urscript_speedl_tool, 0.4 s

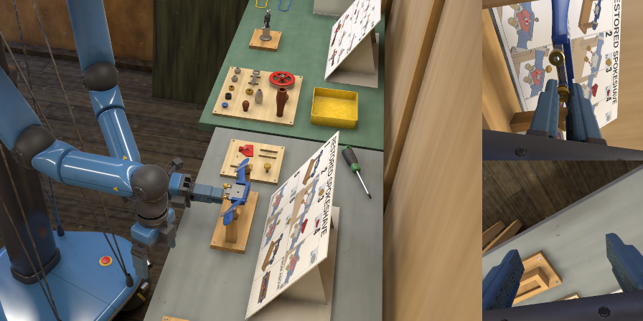R -147 1025 862, 0 100 0, 49 0 87, 94. L -14 1054 1093, 98 0 -18, -6 -95 -31, 15. Base. Camera 1157, 3 65 76, 100 -4 0

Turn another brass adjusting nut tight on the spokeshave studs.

speedl(in_tool([0.000, 0.000, 0.000, 0.00, 0.00, 0.00]), a=5) # right
rq_move(0) # right
speedl(in_tool([0.000, 0.001, 0.001, -0.02, 0.00, 2.24]), a=5) # left
rq_move(229) # left
set_base([0.000, 0.000, 0.000])
